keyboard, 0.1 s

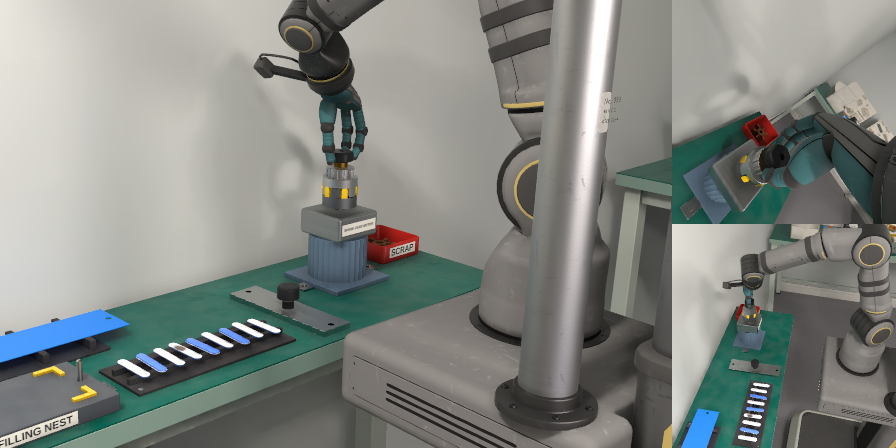R 16 278 1313, 1 100 -1, 52 0 86, 37, tips 13 15 105, 20 63 105, 4 64 105. Base. Camera 1264, 1 28 96, 100 -3 0

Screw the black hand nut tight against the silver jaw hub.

> q11 z3 middle 1 -1 0
